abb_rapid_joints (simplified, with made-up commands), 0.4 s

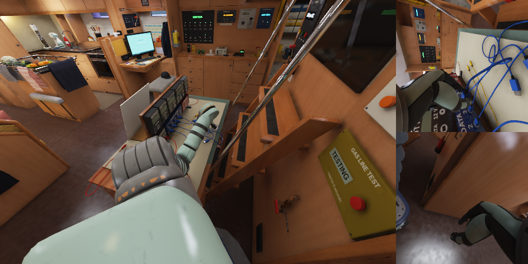R joints -27 31 -25 73 11 1 14, 132 -339 610, 0 0 -100, 99 17 0, 13, tips 13 22 105, 13 57 105, 6 37 62. L joints 13 26 35 94 8 -103 28, 329 659 981, -44 43 -79, -69 -72 0, 4, tips 13 -27 104, 13 -50 105, 6 -37 53. Torso joints 352. Base. Head 62 42. Camera 46 75 1489, 33 66 -68, 88 -47 -3
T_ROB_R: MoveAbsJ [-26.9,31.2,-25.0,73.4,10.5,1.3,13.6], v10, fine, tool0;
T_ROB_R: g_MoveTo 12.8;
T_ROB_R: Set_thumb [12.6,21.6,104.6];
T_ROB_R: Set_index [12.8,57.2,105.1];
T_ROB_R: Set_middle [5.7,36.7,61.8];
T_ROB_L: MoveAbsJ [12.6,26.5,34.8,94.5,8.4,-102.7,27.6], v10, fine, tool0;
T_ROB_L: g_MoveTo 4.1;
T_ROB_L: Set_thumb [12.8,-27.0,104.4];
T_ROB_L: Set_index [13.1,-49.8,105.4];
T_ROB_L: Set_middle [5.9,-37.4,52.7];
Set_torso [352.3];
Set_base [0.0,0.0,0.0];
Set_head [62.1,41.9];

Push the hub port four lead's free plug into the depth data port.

T_ROB_R: MoveAbsJ [-27.0,31.3,-25.0,73.5,10.5,1.3,13.6], v10, fine, tool0;
T_ROB_R: Set_thumb [12.5,20.9,104.6];
T_ROB_R: Set_index [12.5,57.3,105.6];
T_ROB_R: Set_middle [5.6,36.7,61.9];
T_ROB_L: MoveAbsJ [11.4,26.0,36.4,97.9,9.6,-104.8,26.2], v40, fine, tool0;
T_ROB_L: g_MoveTo 0.0;
T_ROB_L: Set_thumb [14.6,-43.0,99.3];
T_ROB_L: Set_index [16.1,-33.6,99.2];
T_ROB_L: Set_middle [5.8,-37.5,52.6];
Set_base [0.1,0.1,0.0];
